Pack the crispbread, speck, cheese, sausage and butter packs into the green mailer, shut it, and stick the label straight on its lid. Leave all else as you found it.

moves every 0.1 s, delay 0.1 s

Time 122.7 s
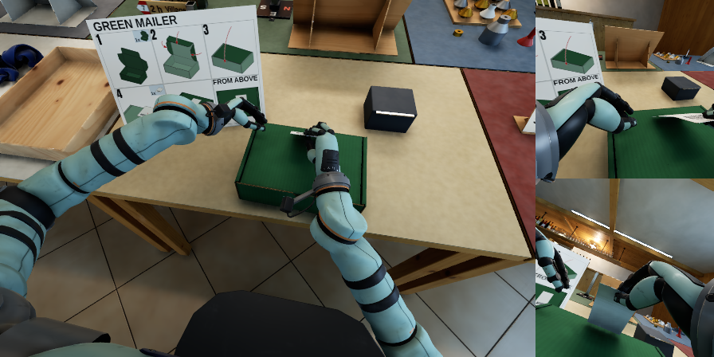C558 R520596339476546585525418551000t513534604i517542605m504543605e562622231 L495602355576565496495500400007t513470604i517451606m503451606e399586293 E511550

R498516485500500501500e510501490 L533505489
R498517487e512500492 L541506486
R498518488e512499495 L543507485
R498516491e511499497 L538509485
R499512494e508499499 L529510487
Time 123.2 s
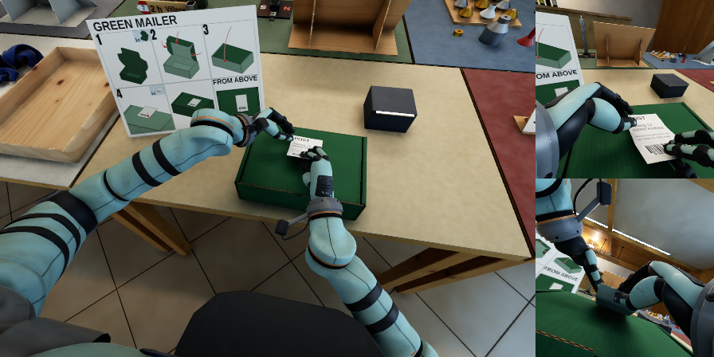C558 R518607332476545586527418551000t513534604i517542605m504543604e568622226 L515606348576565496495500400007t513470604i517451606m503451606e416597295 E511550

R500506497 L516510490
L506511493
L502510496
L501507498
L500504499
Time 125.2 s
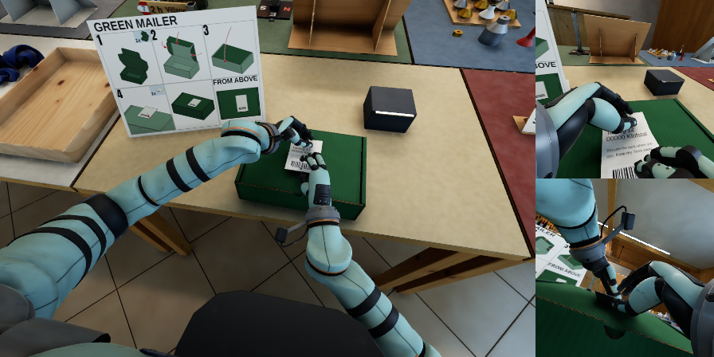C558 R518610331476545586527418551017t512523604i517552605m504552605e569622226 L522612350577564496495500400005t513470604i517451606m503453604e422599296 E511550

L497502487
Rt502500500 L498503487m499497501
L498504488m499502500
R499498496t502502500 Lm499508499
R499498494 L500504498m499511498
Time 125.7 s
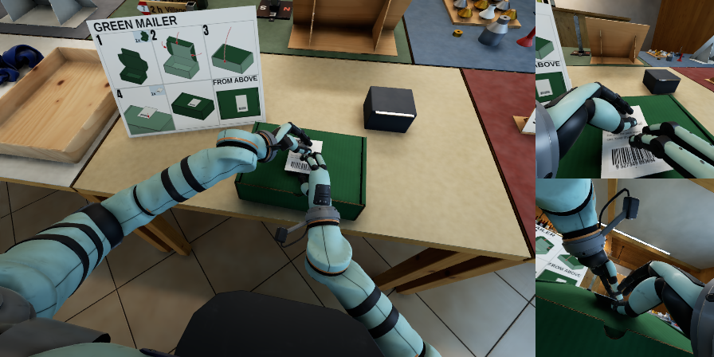C558 R518610331476545586527418551020t512521604i518553606m504553605e569622226 L521611345577564497495501400013t513470604i517451606m504439609e420602292 E511550

R499498492t502502500 Lm499512497
R498499490 Lm499509498
R498498489 Lm499506498
R501496490t500502500
R507493487498499501500t499502500 Lm499504499
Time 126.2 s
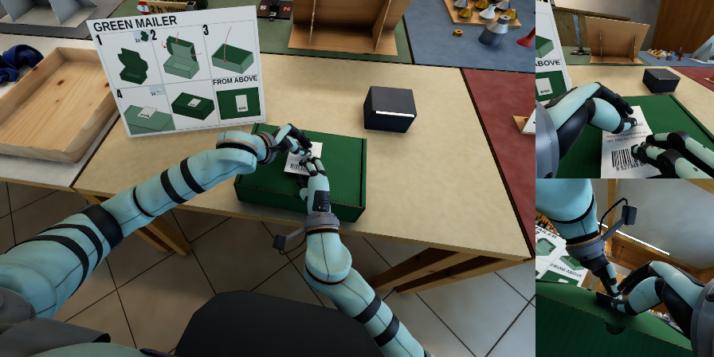C558 R517610327476545586527418551017t514524604i518553606m504553605e569622222 L521612345577564497495501400007t513470604i517451606m504451606e420602292 E511550

R515490484495497503500 L500502498
R532487488493496505500e532494490 L499502494
R546486494491497507500e546488497 L498502489e495501497
R552485498489498508500e549484500 L497502486m500500501
R553485501488499509500e547480502 L497502483
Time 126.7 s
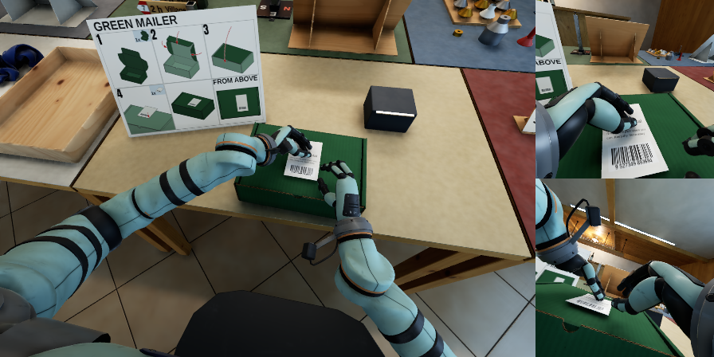C558 R530605321468552579530426561015t513525604i518553606m504553605e582619217 L521612343577564497495501400006t513470604i517451606m503453605e420602292 E511550

R552486503488501510500e545477503 L496502482m500499501
R551487504488503510500e543474503 L496502482
R548487504489503510500e540471502 L496502482
R544488504490502509500e536470500 L496502482m500499500
R532491503493502506500e526476500 L496503482
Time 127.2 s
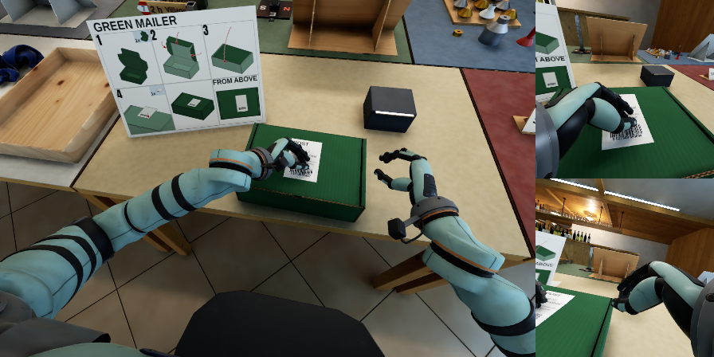C558 R560598323458562566544450575015t513526604i518553606m504553605e611602218 L518612333577564497495501400006t513470604i517451606m503452605e416605285 E511550

R519495501496502504500 L496503483
R508497500498501502500 L496502485
L497502487
L498502492
hold
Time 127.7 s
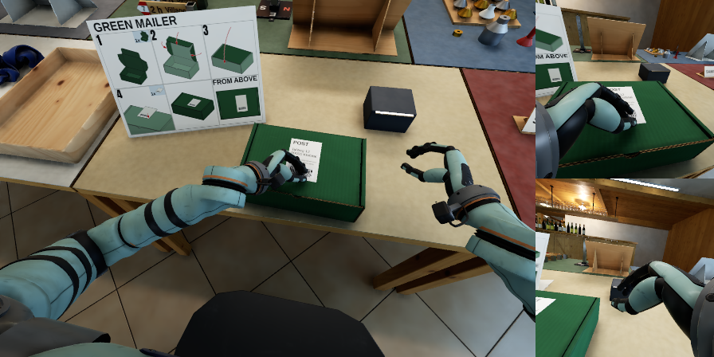C558 R568596323455563563548457577015t513526604i518553606m504553605e615597217 L517612326577564497495501400007t513470604i517451606m504451605e414607281 E511550

Lm499501500
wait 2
L499502498
hold
R498499499 Lm499502500
hold
R499499500
Lm500503500
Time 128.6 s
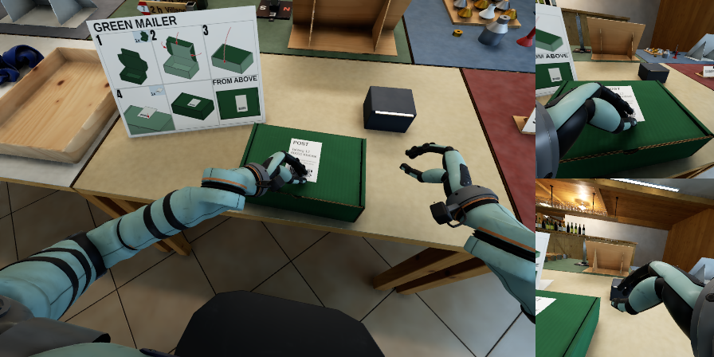C558 R567596323455564563548457577015t513526604i518553606m504553605e615598217 L517612326577564497495501400007t513470604i517451606m503450605e414607281 E511550

hold
Rt500494500i500506500m500505500 L498499498t500506500i500494500m500496501
Rt500489500i500511500m500511500 L496494497t500511500i500489499m499488500
Rt500484500i500516500m500515500 L487489497499499499500t500516500i500484500m499480500
Rt500482500i500518500m500517500 L473486497500497497500t500514500i500486500m500485499
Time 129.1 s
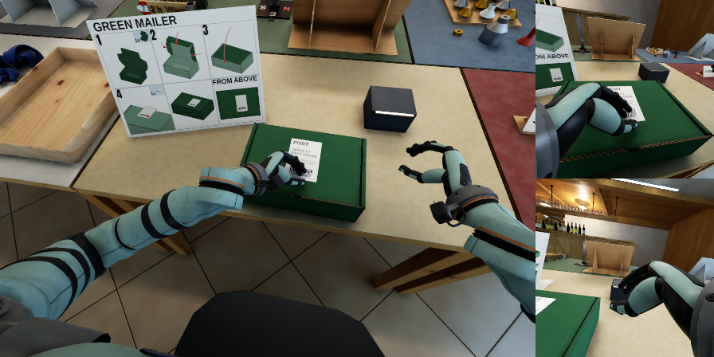C558 R567596323455564563548457577029t513519605i518560606m503560605e615598217 L515611325577564497495500400020t513477604i517444605m503444606e414607281 E511550

Rm500513500 L460489497500495495500
L452496497500493494500t500505500e458489470
L448500497501492494500e457486463
L448502496501492494500e459482458
L450505497501491494500
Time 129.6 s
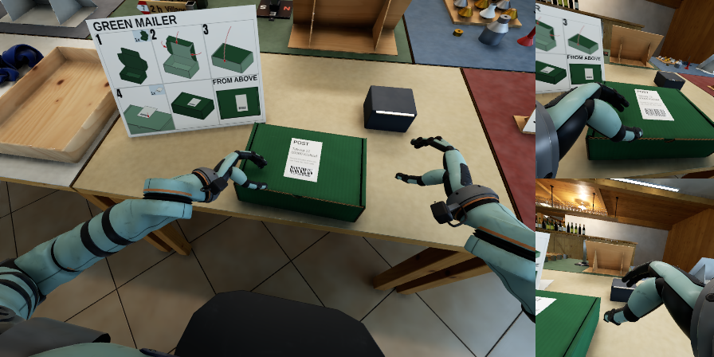C558 R567596323455563563548457577060t513503605i518576606m503575605e615598217 L489608324583556507508500400044t513489605i517433605m503432605e391600263 E511550

L454509497500490495500
L466517497500489499500
R500499499 L484527498499487503500
L499529501499488504500
L508524503499491504500
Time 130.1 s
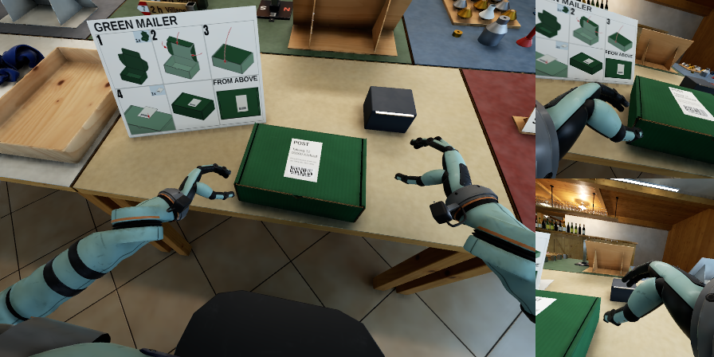C558 R567596324455564563548457577060t513503605i518576606m503575605e615598218 L475617324581555522527499404044t513489605i517433605m503432605e388600246 E511550

L513515504500494503500
L516507506e520515507
L518502507
L518499508
L519498508i501500500
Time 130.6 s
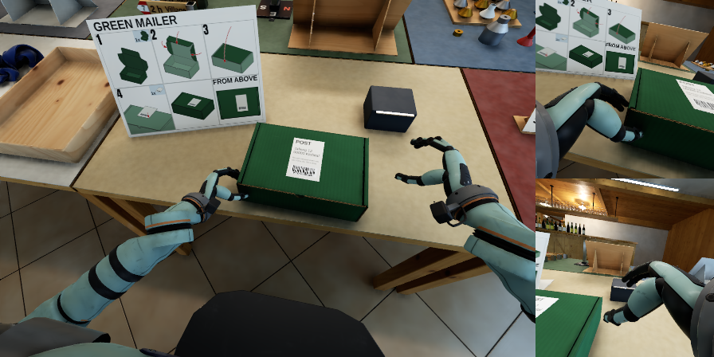C558 R567596323455564563548457577060t513503605i518576606m503575605e615598218 L483623328577557528534500406044t513489605i517432605m503432605e400610245 E511550

L520498508
L518499507
L515498505i501501500
L510498503
hold
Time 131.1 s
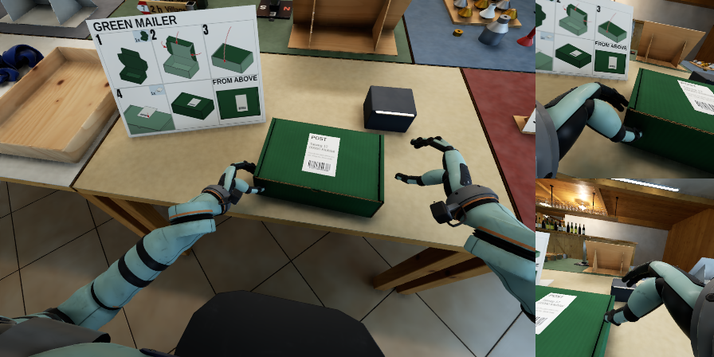C558 R567596323455564563548457577060t513503605i518576606m503575605e615598218 L492623332577557528534500406045t512490604i518432605m503432605e409615251 E511550

Lt500499500
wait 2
L495498497t500505500i501495500m500494501
L488496495500501500500t501509500i501491500m500492501
L478492495500503500500t500508500i500492500e472485500
L468486496500505500500t500504500i499496500e458474505
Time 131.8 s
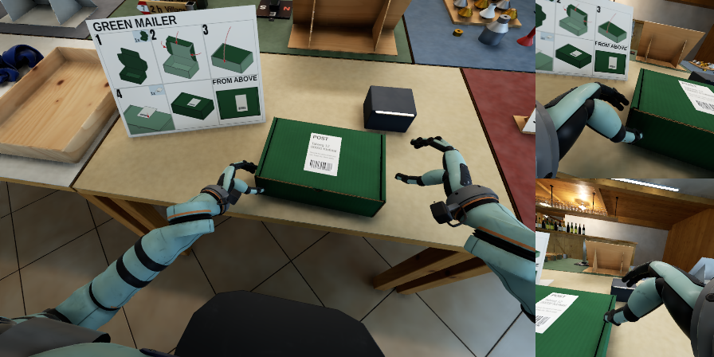C558 R567596323455564563548457577060t513503605i518576606m503575605e615598217 L490623331577557527533500406053t512493605i519428606m503428606e408614250 E511550

L462478499500509500500i499500500
L461473504500513500500
L463472506500513500500
L468474505500512500500
L477481503500509500500
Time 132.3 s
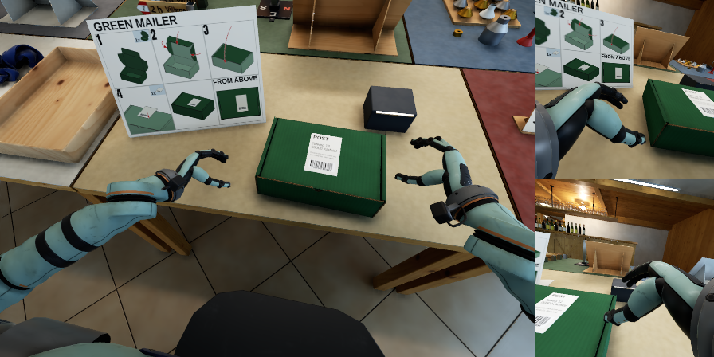C558 R567596323455564563548457577060t513503605i518576606m503575605e615598217 L471612331581558513516500401060t512497605i518424606m503425606e381590257 E511550

L486488502500505499500
L494493501
hold
hold
L500499499
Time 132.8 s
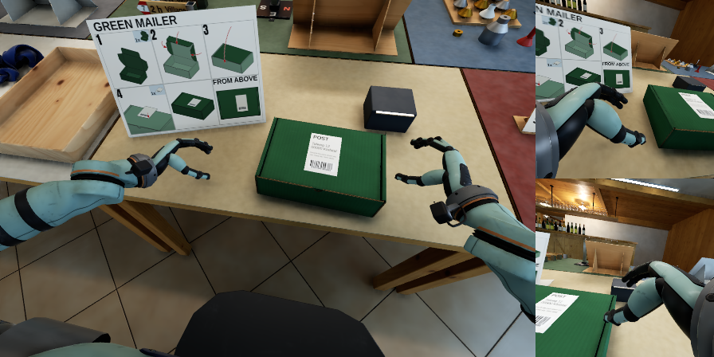C558 R567596323455564563548457577060t513503605i518576606m503575605e615598217 L464606332582557506507500400060t512497605i518424606m503425606e373574260 E511550

L501499499
L506499500500501501500
L513498501
L524497503500501501500
L536497505500502501500
L544497506500503502500
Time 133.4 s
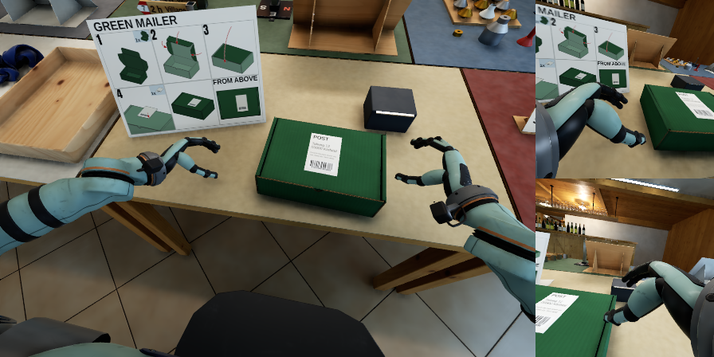C558 R567596323455564563548457577060t513503605i518576606m503575605e615598218 L470606333581558505506500400060t512497605i518424606m503425606e376579264 E511550

L548497507500503502500e533525536
L549497507500503502500e537522536
L549496507500503502500
L549496507500503502500
L549496507500503502500
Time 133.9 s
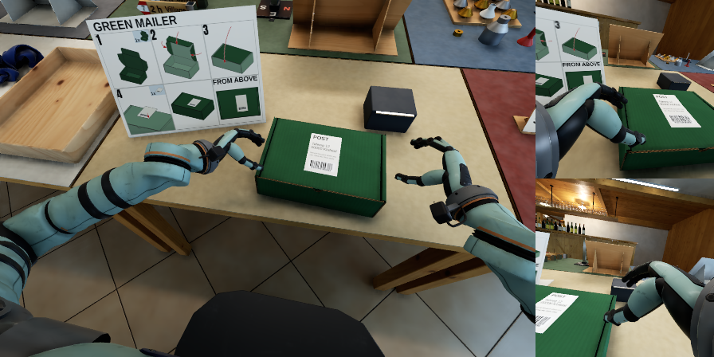C558 R567596323455564563548457577060t513503605i518576606m503575605e615598217 L498605338579561499499500400060t512497605i518424606m503425606e400595285 E511550

L549496507500503502500
L549497507501503502500
L544499507501503502500
L538502506
L529508504e527502508
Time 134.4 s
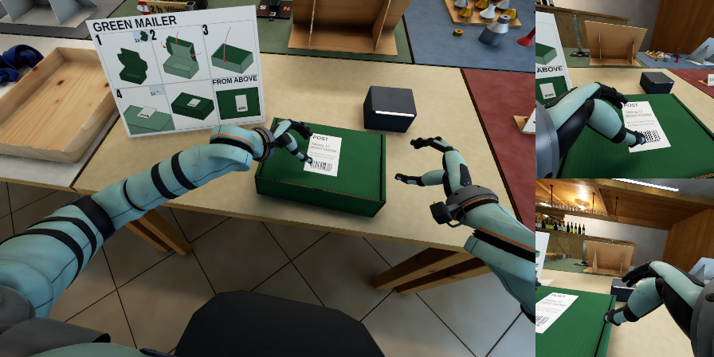C558 R567596323455564563548457577060t513503605i518576606m503575605e614598217 L522605341577564495494500400060t512497605i518424606m503425606e420598296 E511550

L520513502500500500500e519503503
L511513502
L505511502
L502507503
L500504505
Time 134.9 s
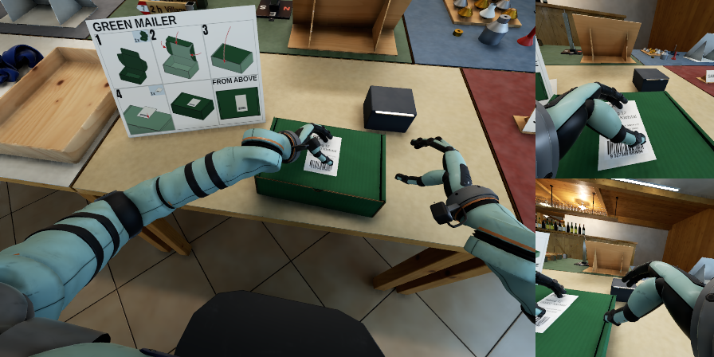C558 R567596323455564563548457577060t513503605i518576606m503575605e614598217 L533611343576564494493500400060t512497605i518424606m503425606e429600297 E511550

L500503506m500498500
L501502507m499496500
L501502508m499494500
L500501507m498493501
Lm498492501
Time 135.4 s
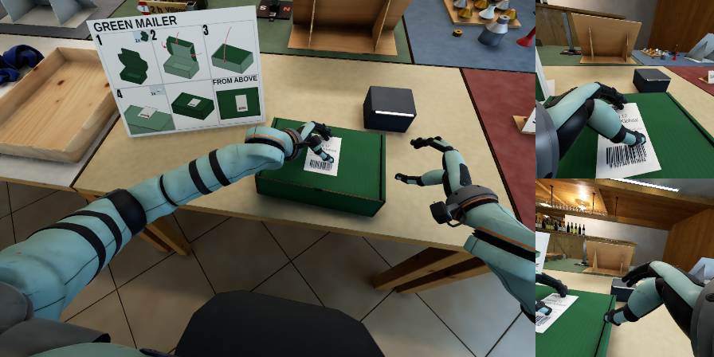C558 R567596323455563563548457577060t513503605i518576606m503575605e615598218 L534612347577564495493501400058t512497605i518424606m505429604e431599299 E511550

Lm497491501
L499501501
Lm497492501
L499500501m497492501
L498495500m497492501
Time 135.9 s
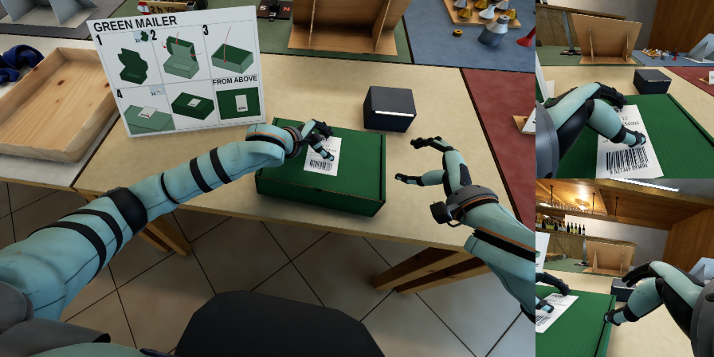C558 R567596323455563563548457577060t513503605i518576606m503575605e615598218 L534612348577564495493501400060t512497605i518424606m504424605e431599299 E511550

L495489500
L482482498m499499500
L467480494500498499500m501504500
L455485492500497499500m502506500e460494491
L448491492500497499500
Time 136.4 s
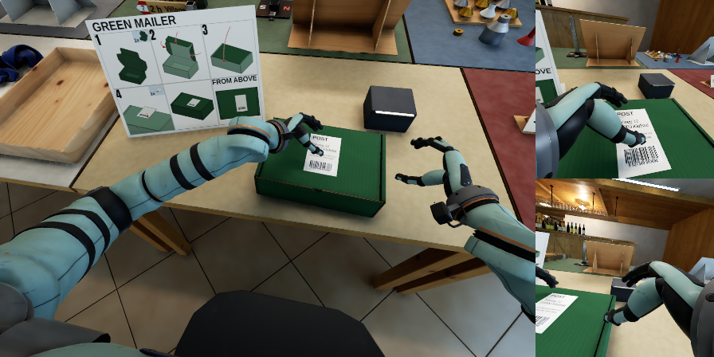C558 R567596323455563563548457577060t513503605i518576606m503575605e614598217 L524605346577564496495500400062t512497605i518424606m502421606e424597298 E511550

L446495492500498499500
L446496492499498499500
L446495493499497499500
L446495492500497499500
L449495492500498499500e456474474
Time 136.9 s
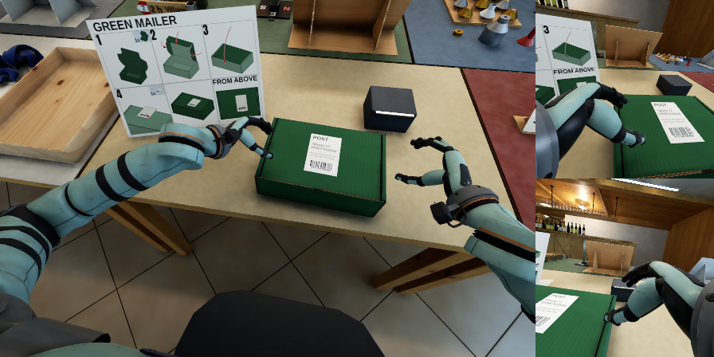C558 R567596323455563563548457577060t513503605i518576606m503575605e615598217 L493602342578562501501500400060t512497605i518424606m503424606e394590284 E511550

L455495493500498499500e462472476
L467496495
L480498496
L491499498500499500500
hold
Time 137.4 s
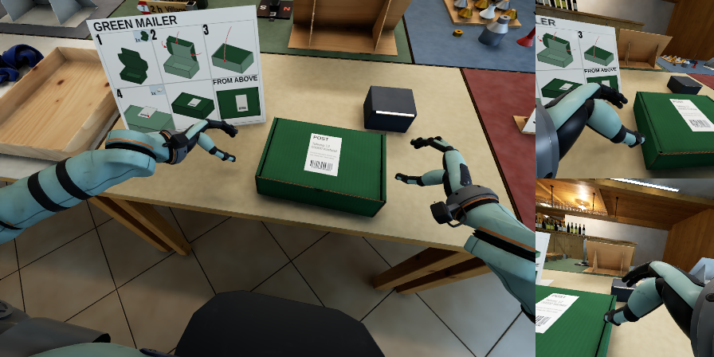C558 R567596323455564563548457577060t513503605i518576606m503575605e615598217 L477601340579562503504500400060t512497605i518424606m503424606e381580276 E511550

L500499499500500500500
hold
hold
hold
L500498499
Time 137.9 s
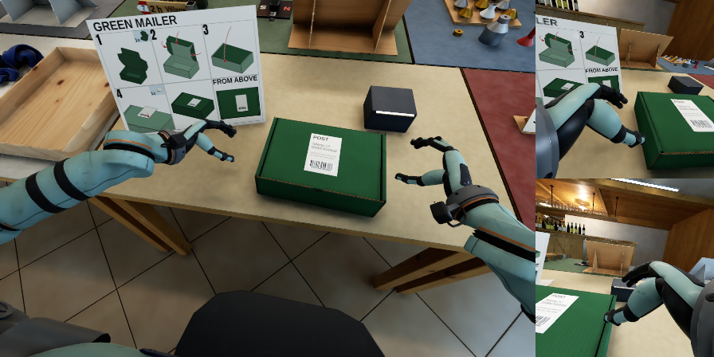C558 R567596323455564563548457577060t513503605i518576606m503575605e615598217 L477601340579562503504500400060t512497605i518424606m503424606e381580276 E511550

hold
hold
hold
hold
hold
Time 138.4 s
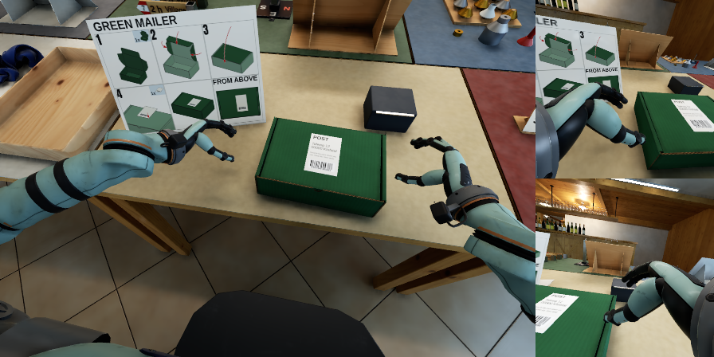C558 R567596323455564563548457577060t513503605i518576606m503575605e615598217 L477601340579562503504500400060t512497605i518424606m503424606e381580276 E511550

done
